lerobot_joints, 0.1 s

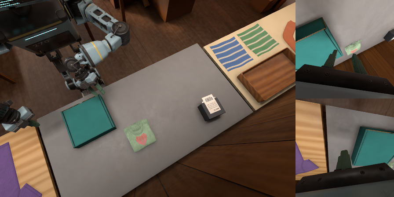R joints 146 40 -118 93 107 -69 27, 582 -230 180, 16 9 -98, -35 94 3, 0. L joints 118 28 -88 112 49 -99 46, 571 125 168, 62 20 -76, 37 78 51, 47. Torso joints 373. Base. Camera 971 198 956, -28 19 -94, 49 87 2
{"right_j1.pos": 146.2, "right_j2.pos": 40.4, "right_j3.pos": -118.3, "right_j4.pos": 93.4, "right_j5.pos": 106.6, "right_j6.pos": -69.2, "right_j7.pos": 26.5, "right_grip.pos": 0, "left_j1.pos": 117.8, "left_j2.pos": 28.4, "left_j3.pos": -87.6, "left_j4.pos": 111.7, "left_j5.pos": 49.0, "left_j6.pos": -99.1, "left_j7.pos": 45.9, "left_grip.pos": 42, "t1.pos": 372.6, "forward.pos": 0.0, "left.pos": 0.0, "turn_left.pos": 0.0}

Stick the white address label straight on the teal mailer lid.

{"right_j1.pos": 146.0, "right_j2.pos": 40.4, "right_j3.pos": -118.4, "right_j4.pos": 93.3, "right_j5.pos": 106.6, "right_j6.pos": -69.1, "right_j7.pos": 26.5, "right_grip.pos": 1, "left_j1.pos": 119.1, "left_j2.pos": 33.4, "left_j3.pos": -91.1, "left_j4.pos": 115.8, "left_j5.pos": 44.3, "left_j6.pos": -95.6, "left_j7.pos": 41.6, "left_grip.pos": 42, "t1.pos": 373.8, "forward.pos": 0.1, "left.pos": 0.0, "turn_left.pos": 0.0}
